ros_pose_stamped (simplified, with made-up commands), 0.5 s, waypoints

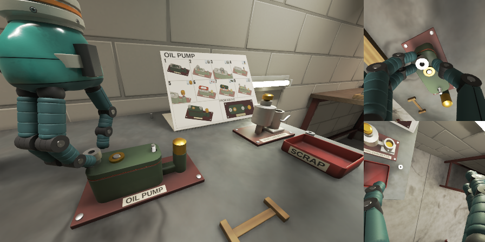R 474 -409 1134, 53 -20 -82, 51 -70 50, 126, tips 0 -75 146, 12 74 147, -12 74 147. L 351 132 914, 0 1 -100, 99 -15 0, 24, tips 0 21 146, 12 -20 146, -12 -19 147. Base. Camera 198 -1 1023, 92 -1 -39, -2 -100 0
right_pose: {position: {x: 0.4744, y: -0.4091, z: 1.1345}, orientation: {x: 0.894, y: 0.337, z: 0.222, w: 0.197}}
right_gripper: {position: 0.1261}
right_thumb: {thumb_x: 0.0000, thumb_y: -0.0749, thumb_z: 0.1456}
right_index: {index_x: 0.0115, index_y: 0.0737, index_z: 0.1467}
right_middle: {middle_x: -0.0115, middle_y: 0.0737, middle_z: 0.1467}
left_pose: {position: {x: 0.3513, y: 0.1316, z: 0.9142}, orientation: {x: -0.759, y: -0.651, z: -0.002, w: 0.002}}
left_gripper: {position: 0.0236}
left_thumb: {thumb_x: 0.0000, thumb_y: 0.0210, thumb_z: 0.1458}
left_index: {index_x: 0.0115, index_y: -0.0199, index_z: 0.1463}
left_middle: {middle_x: -0.0115, middle_y: -0.0195, middle_z: 0.1466}
base: {forward: 0.0000, left: 0.0000, turn_left: 0.000}

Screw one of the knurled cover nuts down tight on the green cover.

right_pose: {position: {x: 0.4748, y: -0.4092, z: 1.1334}, orientation: {x: 0.894, y: 0.337, z: 0.221, w: 0.197}}
right_index: {index_x: 0.0115, index_y: 0.0736, index_z: 0.1468}
right_middle: {middle_x: -0.0115, middle_y: 0.0736, middle_z: 0.1468}
left_pose: {position: {x: 0.3500, y: 0.1338, z: 0.9133}, orientation: {x: -0.266, y: -0.964, z: -0.004, w: 0.001}}
left_gripper: {position: 0.0237}
left_thumb: {thumb_x: 0.0000, thumb_y: 0.0211, thumb_z: 0.1458}
left_index: {index_x: 0.0115, index_y: -0.0200, index_z: 0.1463}
left_middle: {middle_x: -0.0115, middle_y: -0.0190, middle_z: 0.1465}
base: {forward: 0.0000, left: -0.0001, turn_left: 0.000}
